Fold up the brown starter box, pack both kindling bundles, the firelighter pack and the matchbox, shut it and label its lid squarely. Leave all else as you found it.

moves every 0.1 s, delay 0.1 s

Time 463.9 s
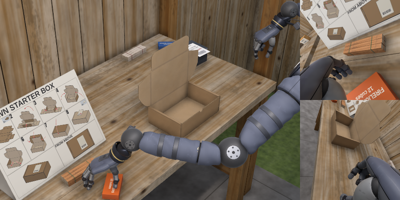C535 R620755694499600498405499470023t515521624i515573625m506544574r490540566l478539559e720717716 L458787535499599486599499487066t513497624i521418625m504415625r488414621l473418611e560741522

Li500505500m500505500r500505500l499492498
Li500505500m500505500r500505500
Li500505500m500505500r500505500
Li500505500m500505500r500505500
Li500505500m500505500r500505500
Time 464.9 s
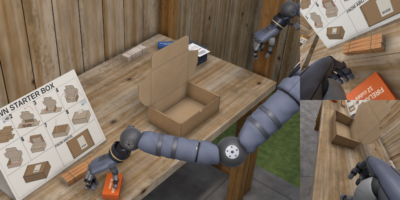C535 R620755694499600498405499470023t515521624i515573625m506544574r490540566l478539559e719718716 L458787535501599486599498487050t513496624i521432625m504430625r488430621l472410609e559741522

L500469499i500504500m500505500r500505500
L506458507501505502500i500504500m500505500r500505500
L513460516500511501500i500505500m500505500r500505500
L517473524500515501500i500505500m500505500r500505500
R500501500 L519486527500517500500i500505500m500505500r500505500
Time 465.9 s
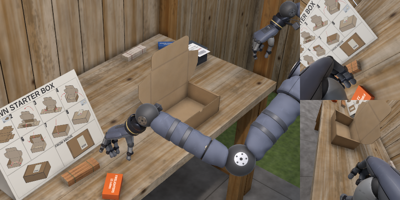C535 R619755694500600498405499470023t515521624i515573625m506544574r490540566l478539559e719718716 L473768555492599488583500444033t515494625i521446626m504446626r488445622l472410609e564740512

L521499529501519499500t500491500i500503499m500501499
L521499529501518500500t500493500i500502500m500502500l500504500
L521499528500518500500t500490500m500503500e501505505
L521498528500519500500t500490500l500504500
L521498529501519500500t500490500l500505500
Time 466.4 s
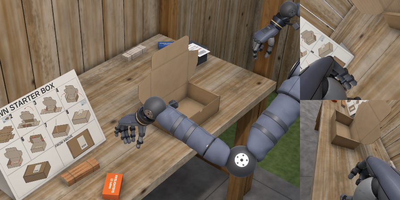C535 R619755694500600498405499470023t515521624i515573625m506544574r490540566l478539559e719718716 L484768570488599492558500418020t515484625i521449626m504449625r488449622l472414609e566741512

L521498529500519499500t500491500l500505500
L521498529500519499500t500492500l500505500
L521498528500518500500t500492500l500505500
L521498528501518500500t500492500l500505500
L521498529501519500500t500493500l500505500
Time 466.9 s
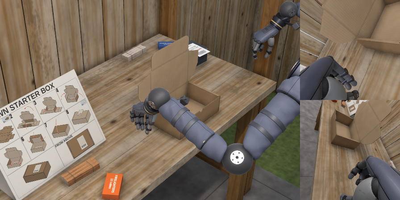C535 R619755694500600498405499470023t515521624i515573625m506544574r490540566l478539559e719717716 L496767586486599496525500403006t515470625i521449626m504450625r488449622l472422609e564742516

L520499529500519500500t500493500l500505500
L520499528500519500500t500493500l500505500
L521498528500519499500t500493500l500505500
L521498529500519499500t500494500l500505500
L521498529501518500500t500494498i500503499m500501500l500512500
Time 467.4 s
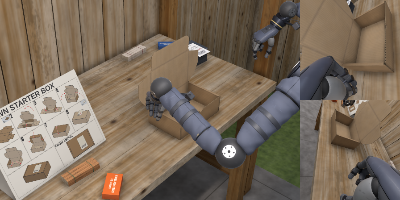C535 R619755694500600498405499470023t515521624i515573625m506544574r490540566l478539559e719717716 L506766601486599501493500400000t515461625i521449626m504450625r488449622l472429609e560743524

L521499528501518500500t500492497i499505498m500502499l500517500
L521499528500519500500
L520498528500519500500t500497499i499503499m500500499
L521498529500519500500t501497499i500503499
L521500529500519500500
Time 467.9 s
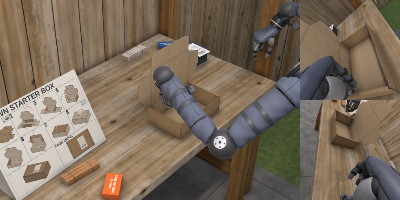C535 R619755694500600498405499470023t515521624i515573625m506544574r490540566l478539559e719717716 L519765618487599506455500411000t515459624i521449626m504450625r488449622l472447609e556744536

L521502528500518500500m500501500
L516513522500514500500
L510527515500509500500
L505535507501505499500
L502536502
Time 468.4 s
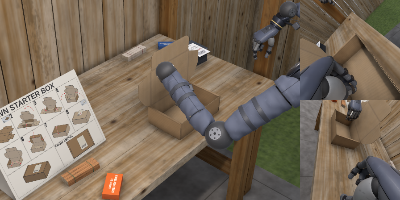C535 R619755694500600498405499470023t515521624i515573625m506544574r490540566l478539559e719717716 L527773630490599509433500426000t515459624i521449626m504450625r488449622l472447609e555745548

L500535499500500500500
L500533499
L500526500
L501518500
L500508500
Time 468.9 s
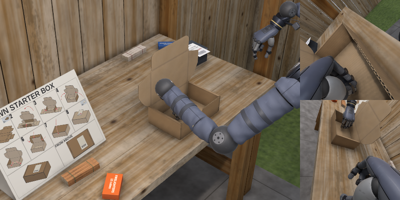C535 R619755694500600498405499470023t515521624i515573625m506544574r490540566l478539559e719717716 L527790630490599509433500426000t515459624i521449626m504450625r488449622l472447609e559750548

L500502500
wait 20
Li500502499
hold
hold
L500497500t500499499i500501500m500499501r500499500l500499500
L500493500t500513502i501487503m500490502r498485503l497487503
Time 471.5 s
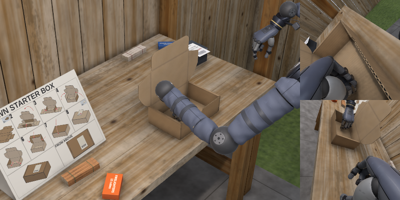C535 R619755694500600498405499470023t515521624i515573625m506544574r490540566l478539559e719717716 L527791630490599509433500426000t515459624i522449626m504450625r488449622l472447609e559751548

L500484499t500533502i502467502m499464503r499464503l497469501
L500475499t500543500i500458500m500460501r500462501l499462498
L500464500t500534498i498470498m500464498
L499457499500499500500i498482497m501481497l501484495
L495459493500495500500r500491498l503492496
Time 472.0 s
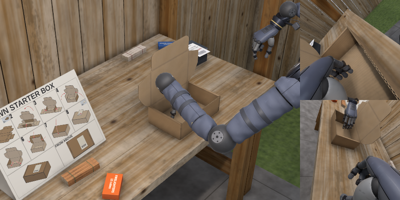C535 R619755694500600498405499470023t515521624i515573625m506544574r490540566l478539559e719717716 L527780630490599509433500426073t515498626i522409627m504411627r487411624l469409609e557748548

L491467486500490500500r500493498l502494497
L487481479500486500500e501498483
L484495475500483499500e505502478
L483502474500482499500
L482503474500482500500
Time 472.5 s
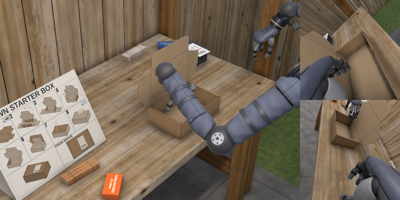C535 R619755694500600498405499470023t515521624i515573625m506544574r490540566l478539559e719718716 L522766622488599507449500414088t515505624i521402626m504402625r487402622l473405607e555745540

L482503474500482500500
L483502474500482500500
L483502474500481500500
L483502474500481500500
L482503473499482500500
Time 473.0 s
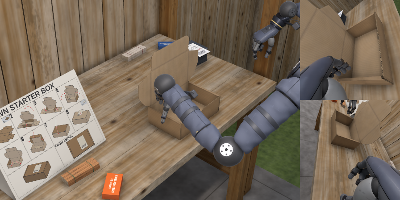C535 R619755694500600498405499470023t515521624i515573625m506544574r490540566l478539559e719718716 L512767607487599503482501402088t515505624i521402626m504402625r487401622l473405607e560745527

L482503474499482500500
L482502474500482500500
L483502474500482500500
L483502474500482501500
L483502474500482501500e509501490
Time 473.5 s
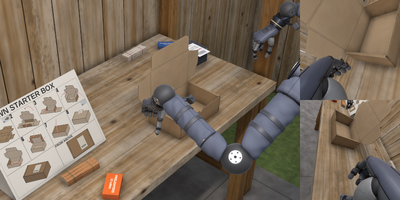C535 R619755694500600498405499470023t515521624i515573625m506544574r490540566l478539559e719718716 L502769593487599498517500401088t515505624i521402626m504402625r487401622l473405607e564744517

L483502474499481500500
L483503474499481499500
L482503474500482500500
L482503474500482501500
L483503474499482500500
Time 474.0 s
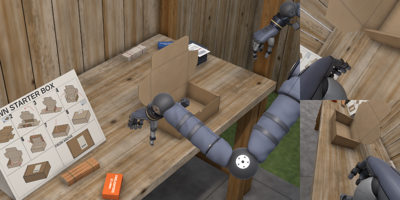C535 R619755694500600498405499470023t515521624i515573625m506544574r490540566l478539559e719718716 L493770578488599494550500414088t515505624i521402626m504402625r487401622l473405607e568743512

L483502474499482500500
L482502474500482500500
L482502474500482500500
L482502474500481500500
L482502474499481500500
